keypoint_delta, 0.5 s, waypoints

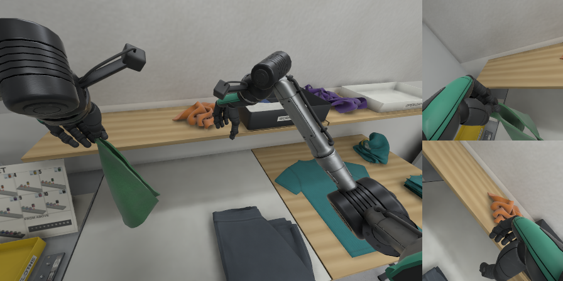R 43 274 429, -2 100 4, -52 -4 85, 50, tips 15 14 124, 21 79 125, 4 79 125, -13 80 122, -27 82 109. L -232 205 292, -4 96 27, 73 21 -65, 0, tips 13 -57 117, 21 -44 122, 2 -57 126, -12 -48 122, -28 -51 109. Base. Head -12 36. Camera 1503, 0 59 81, 100 0 0

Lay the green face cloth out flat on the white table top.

R500500500502500496498500504t500500500i500500500m500500500r500500500l500500500 L511558511494492531485492516t506483489i498509495m503513493r500500500l500500500 B500500500 E501500
